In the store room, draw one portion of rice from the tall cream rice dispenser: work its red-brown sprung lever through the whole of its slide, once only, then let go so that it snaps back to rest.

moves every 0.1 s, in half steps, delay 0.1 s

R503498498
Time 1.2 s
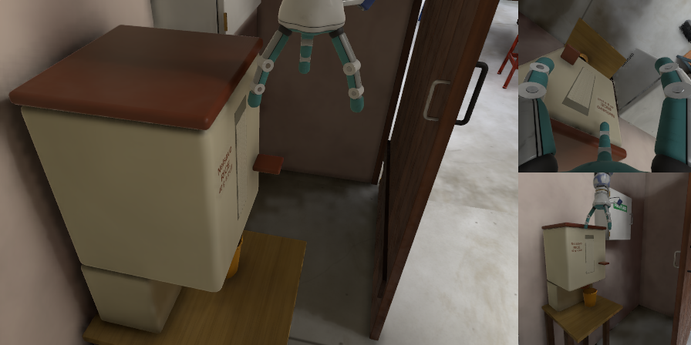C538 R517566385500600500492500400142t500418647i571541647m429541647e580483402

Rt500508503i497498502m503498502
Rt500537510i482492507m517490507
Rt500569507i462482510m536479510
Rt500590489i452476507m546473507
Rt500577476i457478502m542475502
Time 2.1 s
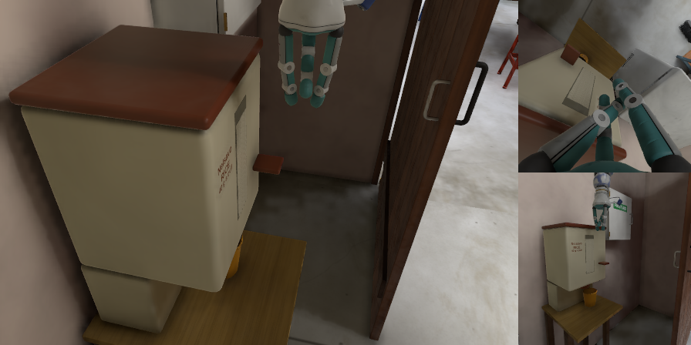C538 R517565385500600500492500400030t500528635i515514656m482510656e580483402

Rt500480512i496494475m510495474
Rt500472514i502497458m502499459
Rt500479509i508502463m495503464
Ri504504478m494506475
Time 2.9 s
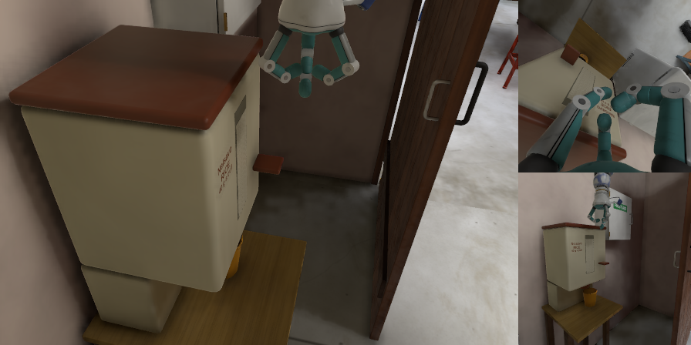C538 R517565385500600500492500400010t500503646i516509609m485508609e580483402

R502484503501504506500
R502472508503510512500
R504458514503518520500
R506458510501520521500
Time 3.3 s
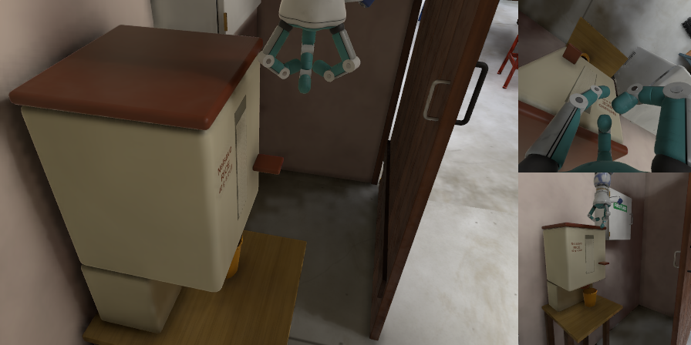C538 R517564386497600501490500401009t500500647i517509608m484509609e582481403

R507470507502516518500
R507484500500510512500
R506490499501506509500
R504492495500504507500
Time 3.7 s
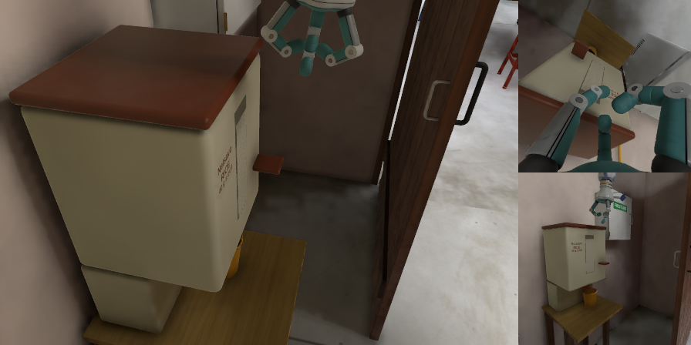C538 R517558388487599502481500402010t500500647i517509608m484509609e589479406

R502492492501502506500
R502492492501504506500
R503490498501506506500
R504490502500508507500
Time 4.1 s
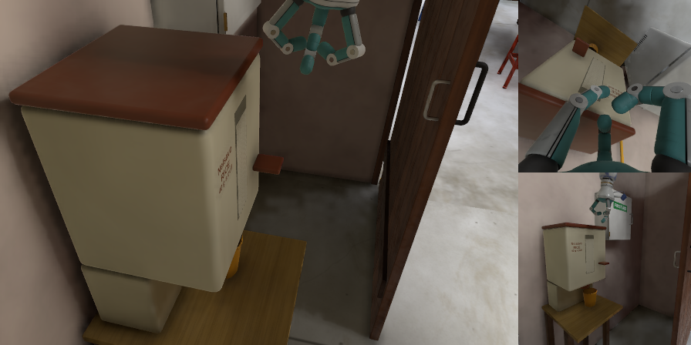C538 R517557387484599503478500402010t500500647i517509608m484509609e591478406

R503488501501506509500
R505494497501506509500
R509500499500508507500e523706392
R511500503500510507500e526688381
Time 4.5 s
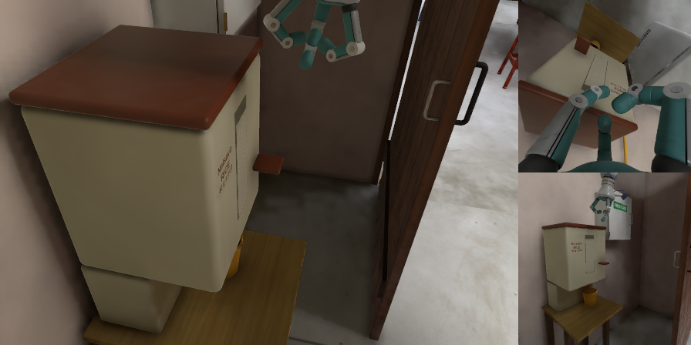C538 R517556388480598504475499403010t500500647i517509608m484509609e593483406

R517498513500516507500e528660377
R525520522499522510500e534662369
R534540533497530511500e546672352
R542550538498536515500e555666342
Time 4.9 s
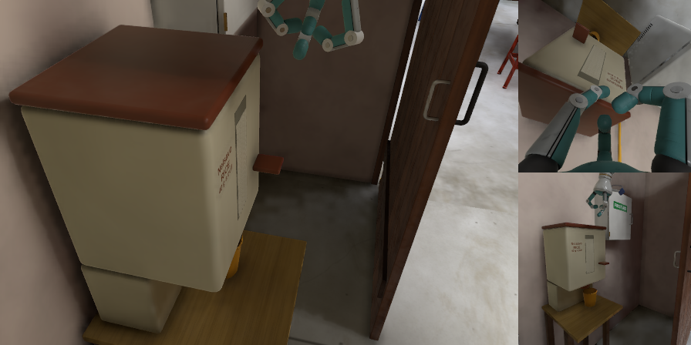C538 R514550383475597504480499402010t500500647i517509608m484509609e594492399

R552556539498540515500e562656333
R558558537499546522500e575646320
R563562534500552526500e583638311
R569568528503556531500
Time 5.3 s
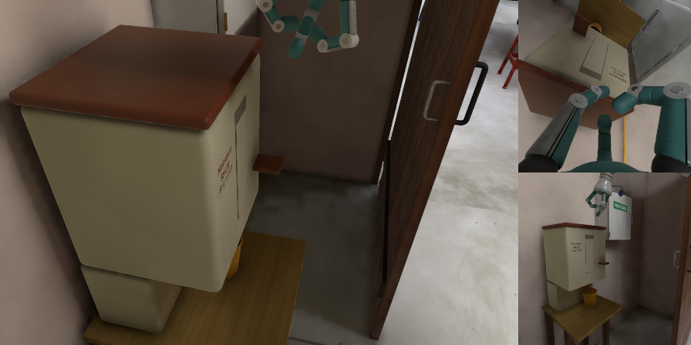C538 R512550383467594505474496404010t500500647i517509608m484509609e598506386

R572574522504558537500
R574580513506560541500
R571580505508560544500
R567576499509556546500
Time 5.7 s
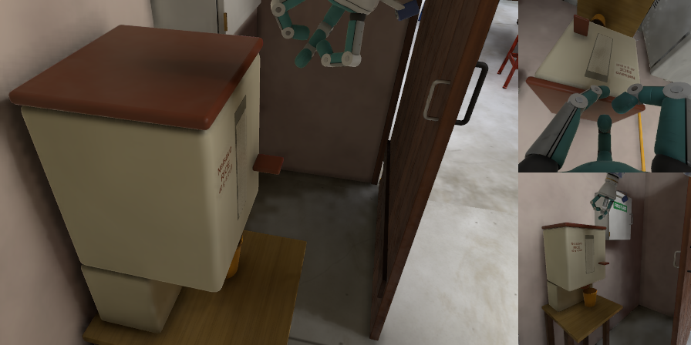C538 R516555384455589511457489411010t500500647i517509608m484509609e607519365

R558568491511552545500
R546556483510546543500
R531542478510538539500
R521534477508534535500
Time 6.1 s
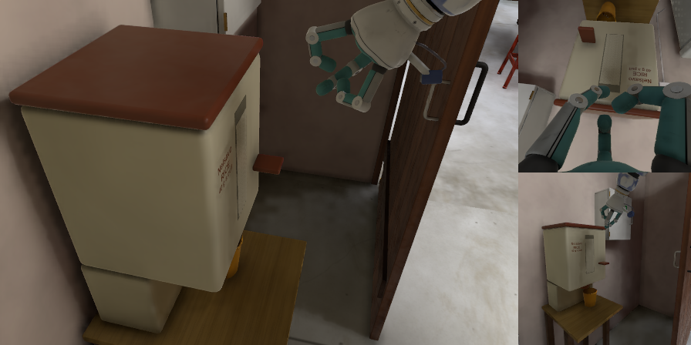C538 R525566385441576528437479425010t500500647i517509608m484509609e625535343

R519532477506532536500
R519532477507532538500
R521536477506530536500
R518532480505528532500
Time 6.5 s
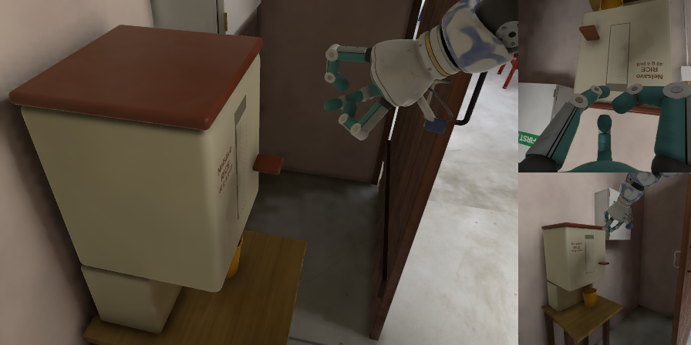C538 R528572382434563542429468438010t500500647i517509608m484509609e635548335

R514522484503520524500
R510512489503514517500
hold
hold
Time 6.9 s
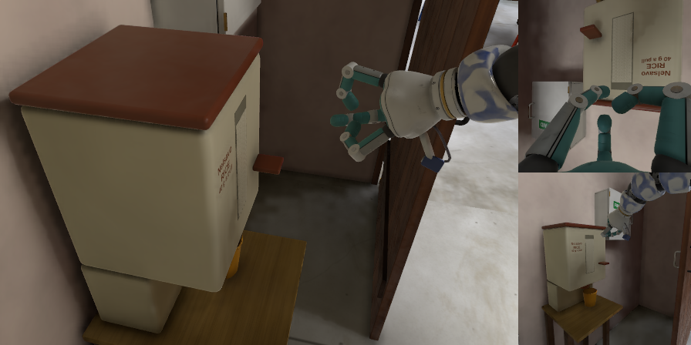C538 R530576380432551552427458446010t500500647i517509608m484509609e641560332

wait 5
R503498498
hold
hold
hold
hold
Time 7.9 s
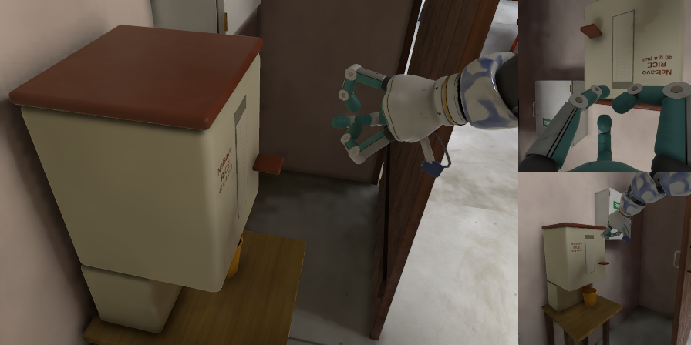C538 R530576380432550554427457447010t500500647i517509608m484509609e641561332

R502502499
R502510499e498516501
R503518501e498526501
R503528498e498536501
R503536498e498540501
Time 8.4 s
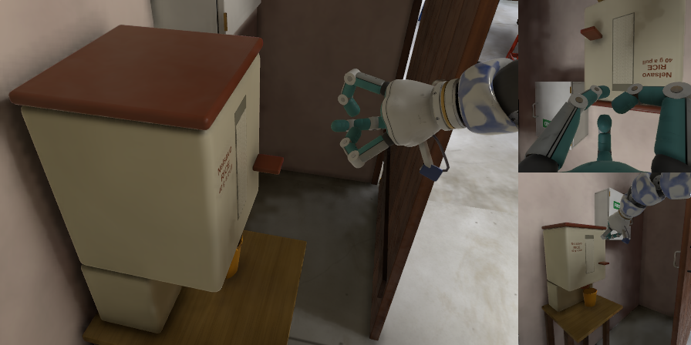C538 R530579380432550554427457447010t500500647i517509608m484509609e641563332

R503546498e501546502
R503556498e501554502
R502560499e499558503
R502560499e499558503
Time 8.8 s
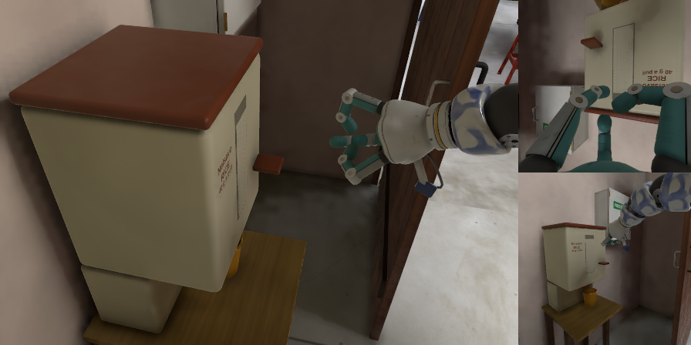C538 R531587380432550554427457447010t500500647i517509608m484509609e641571332

R502554499e498554501
R502554499e498554501
R502552499e498556501
R502552499e498558501
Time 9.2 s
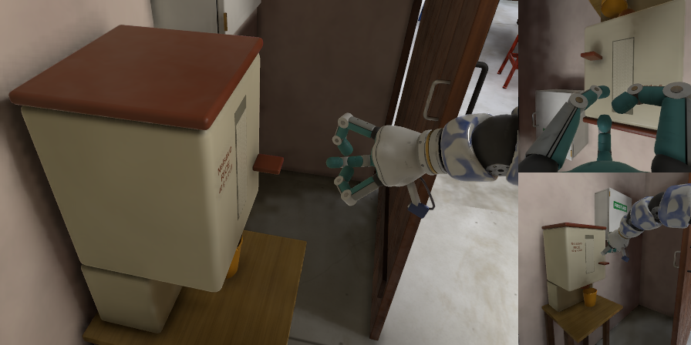C538 R530596380432550554427457447010t500500647i517509608m484509609e642580332

R502552499e498558501
R503554498e500556500
R503552498e500554500
R503550498e500552500
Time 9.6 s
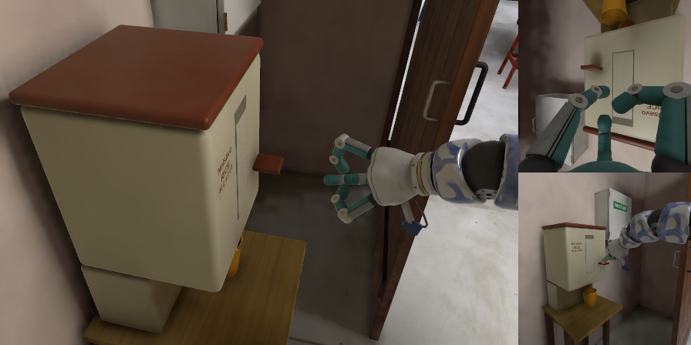C538 R530606380432550554427457447010t500500647i517509608m484509609e641589332

R502550499e498552501
R501550497e498552501
R501550497e498552501
R502548499e500550500
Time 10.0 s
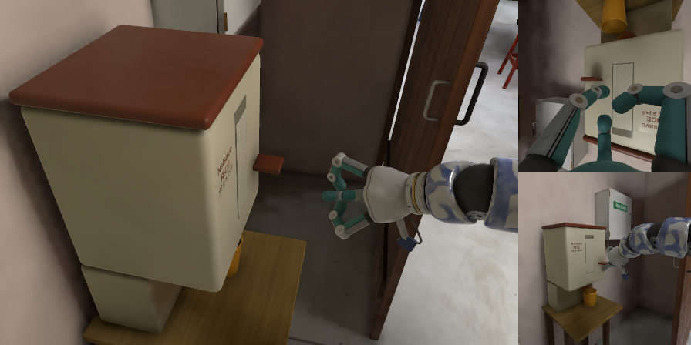C538 R530614380432550554427457447010t500500647i517509608m484509609e641598332

R502548499e500550500
R502548499e500550500
R502550499e500552500
R502550499e500552500
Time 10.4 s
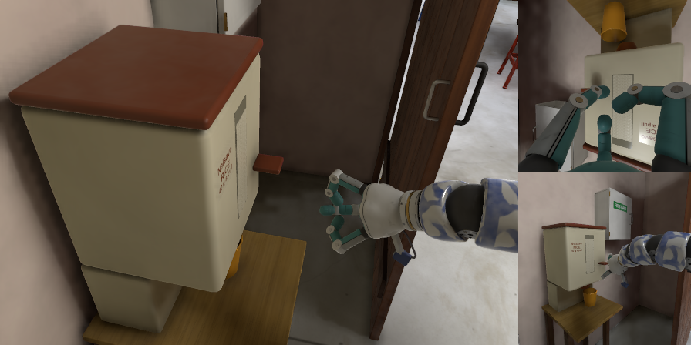C538 R530623380432550554427457447010t500500647i517509608m484509609e641606332

R502550499e500552500
R502550499e500552500
R502550499e500552500
R502550499e500552500
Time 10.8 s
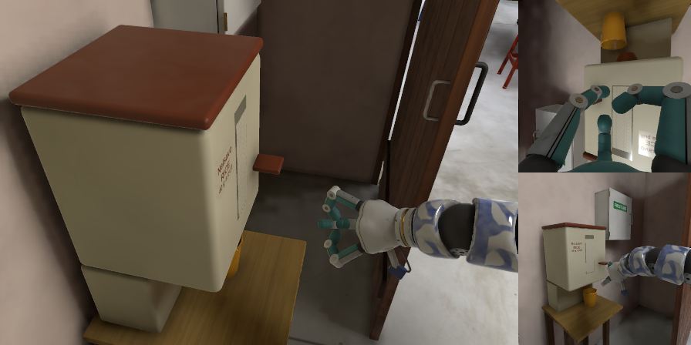C538 R530631380432550554427457447010t500500647i517509608m484509609e641615332

R502550499e500552500
R502552499e500554500
R502552499e500554500
R502550499e500554500
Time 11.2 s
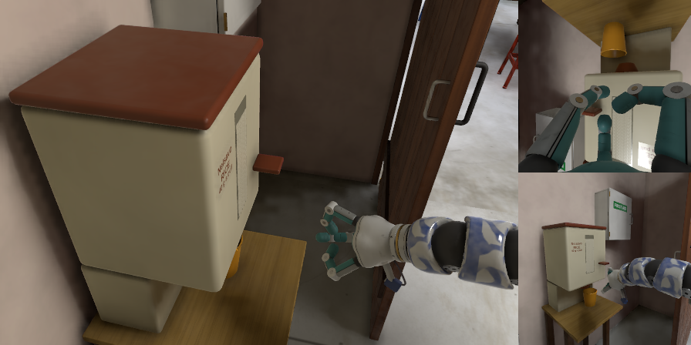C538 R530639380432550554427457447010t500500647i517509608m484509609e641624332

R502552499e500554500
R502552499e500554500
R502554499e500556500
R502554499e500556500
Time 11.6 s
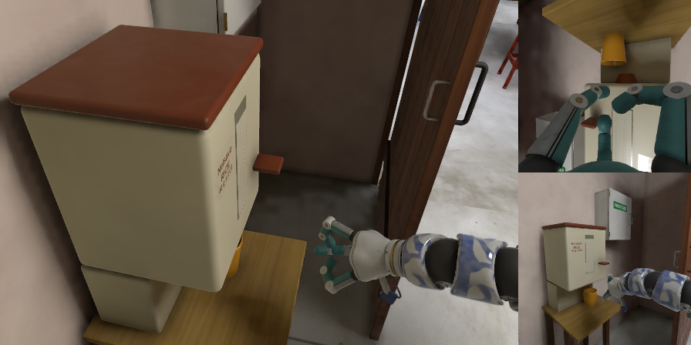C538 R530649380432550554427457447010t500500647i517509608m484509609e641633332

R502554499e500556500
R502552499e500554500
R502546499e499550498
R502538499e498546497
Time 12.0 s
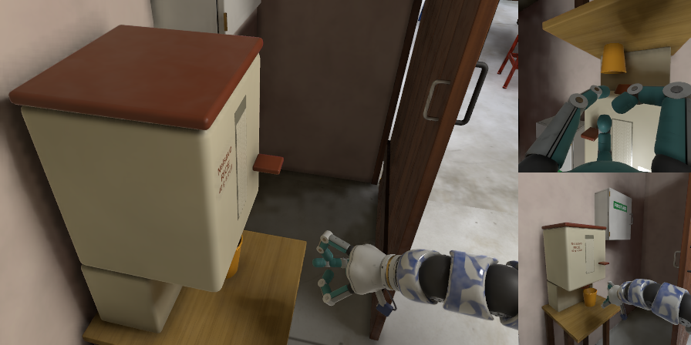C538 R530658380432550554427457447010t500500647i517509608m484509609e641642332

R502530499e498536497
R502520499e497526499
R502512499
hold
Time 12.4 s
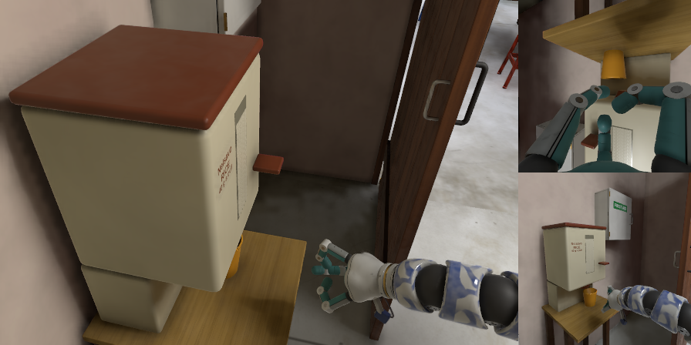C538 R530663380432550554427457447010t500500647i517509608m484509609e641648332

hold
hold
hold
R495502508
R488504522
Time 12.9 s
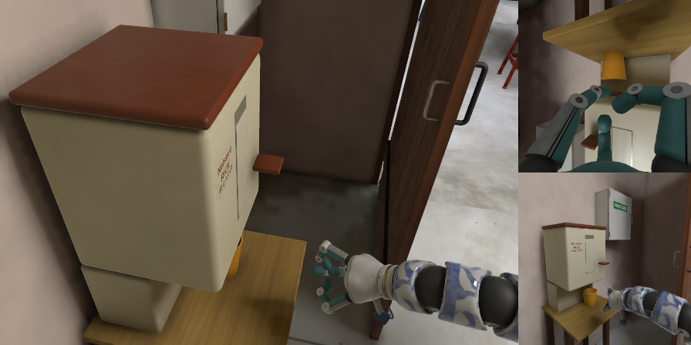C538 R530664380432550554427457447010t500500647i517509608m484509609e641649332

R473510547
R458518570498500501500
R445524590
R436528603
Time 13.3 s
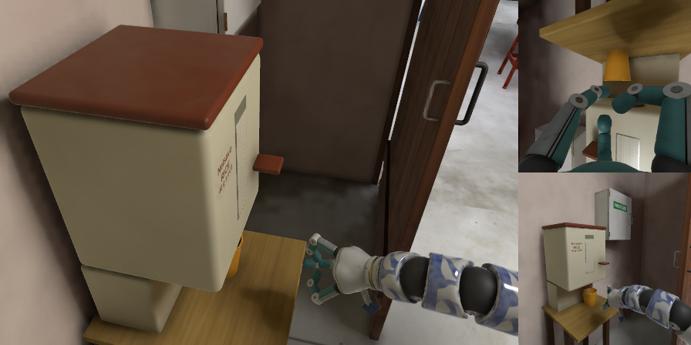C538 R525666388432550554427457447010t500500647i517509608m484509609e637650337

R431530610
R432532615
R433532616500498500500
R432534615
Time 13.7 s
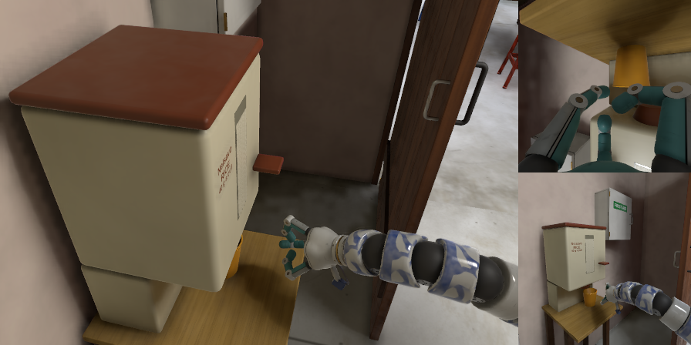C538 R514670406432550554427457448010t500500647i517509608m484509609e626652352

R432534615
R430530616
R430530611
R429532607
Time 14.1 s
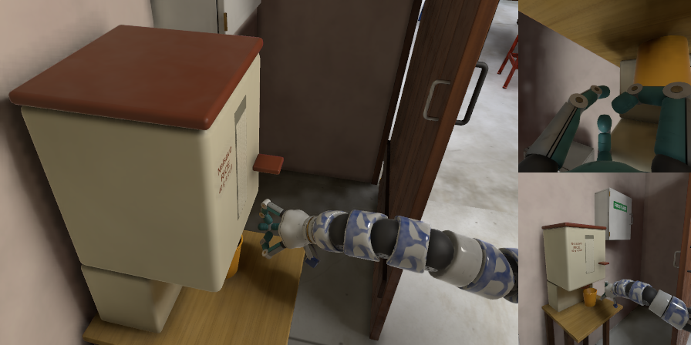C538 R502676425432549554427457447010t500500647i517509608m484509609e615654370

R429528591
R429522576
R431522559
R432516546
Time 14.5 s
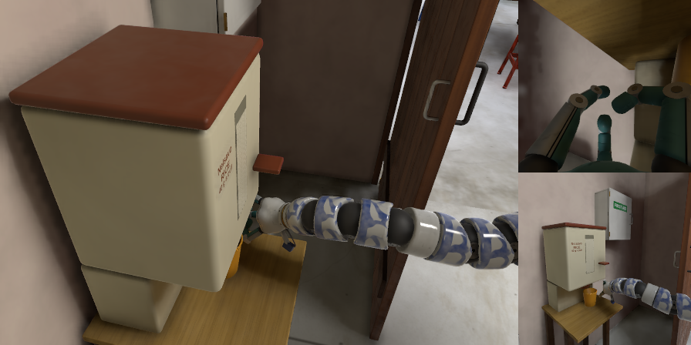C538 R489680440432549554427457447010t500500647i517509608m484509609e605651388

R445514525
R461508505
R476504480
R486500469
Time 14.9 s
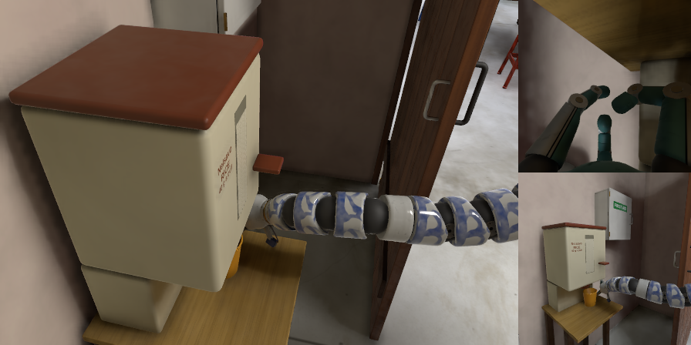C538 R481683444432550554427457447010t500500647i517509608m484509609e596646398

R490496457
R492498453e490484480
R492498453e489486478
R491498454
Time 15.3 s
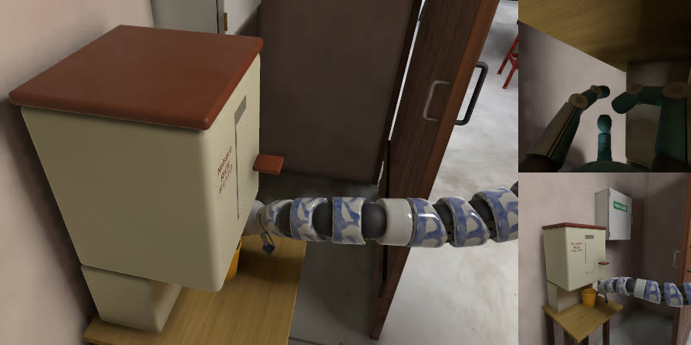C538 R479683438432550553427457447010t500500647i517509608m484509609e594644395

R493500458
R494498464
R497496476
hold
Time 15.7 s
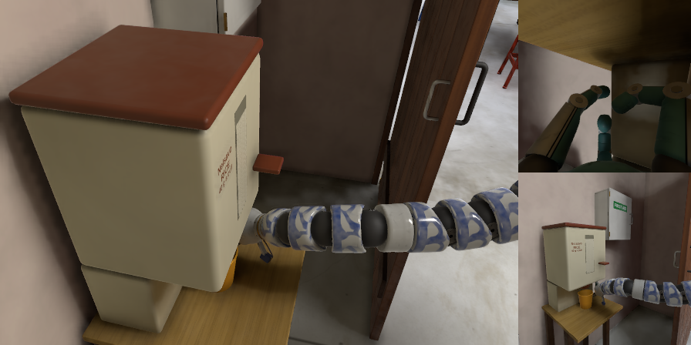C538 R477683432432550553427457447010t500500647i517509608m484509609e592642391

hold
hold
hold
hold
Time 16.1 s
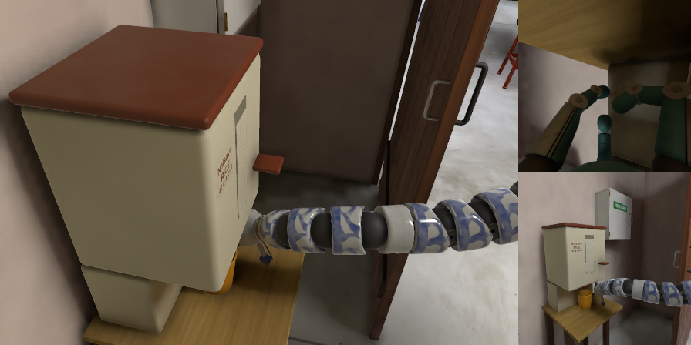C538 R477683431432550553427457447010t500500647i517509608m484509609e592642390

R501496497
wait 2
R507496507
R514494515
R527492514500498500500
R541490498502498499500
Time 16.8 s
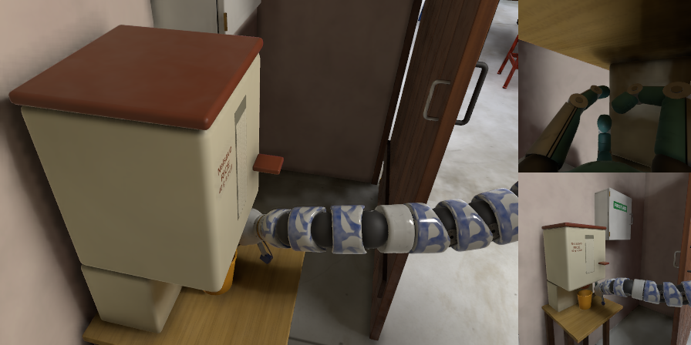C538 R477683432431550553427457447010t500500647i517509608m484509609e593642391

R558488476502496496500
R570480464503496498500
R582480454504496495500
R592480451505496497500
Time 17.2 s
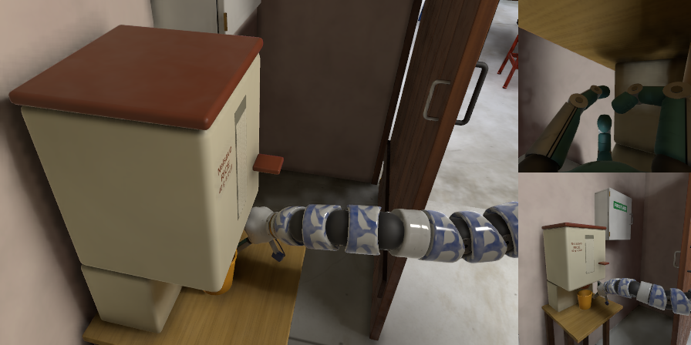C538 R485681429431550552428458445010t500500647i517509608m484509609e601648386

R598478442504496495500
R606474435507496496500
R611472432507494493500
R603456435509492492500e580488397
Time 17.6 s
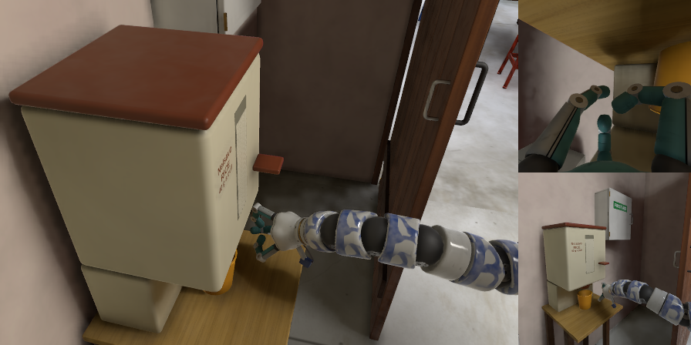C538 R501677421430551550429461442010t500500647i517509608m484509609e614652372

R588444441512488488500
R565432449516482483500
R544422457521476477500
R526408463524470474500e499440463
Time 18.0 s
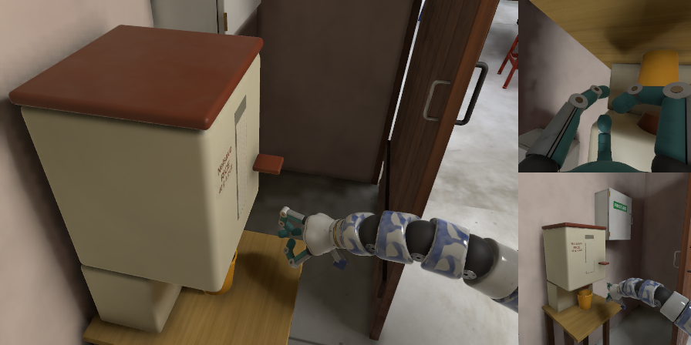C538 R516670411430553548431468435010t500500647i517509608m484509609e627649356

R517400463525468473500e486440473
R510390463525466473500e476434477
R508390463525466473500e473430479
R508392463525466473500e473422479
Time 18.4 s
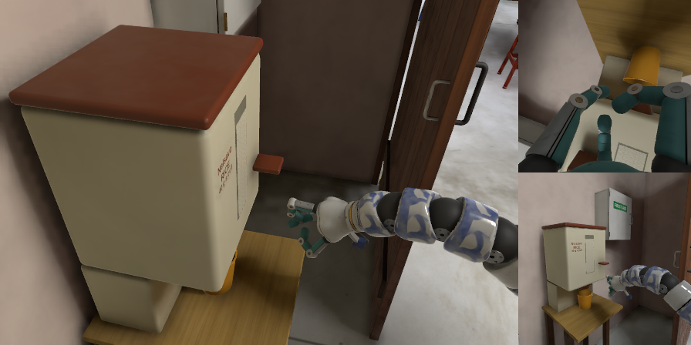C538 R520654406430557543441487420010t500500647i517509608m484509609e626639350

R509390464525466473500
R510392466525468473500
R510394466525466473500
R508394467524466471500
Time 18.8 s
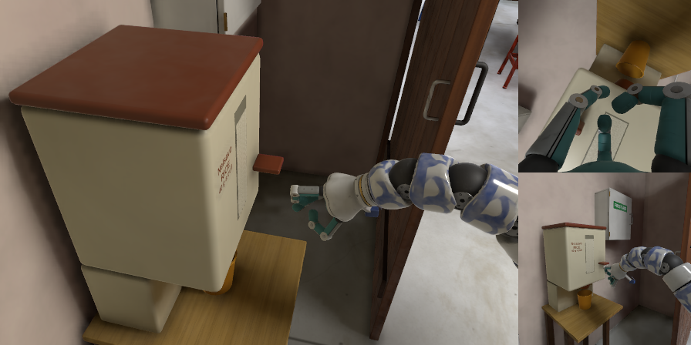C538 R521637400431562538457508410010t500500647i517509608m484509609e622626347

R508394467523466472500
R507398470524468474500e466408495
R508406471520472476500
R507426477516478481500
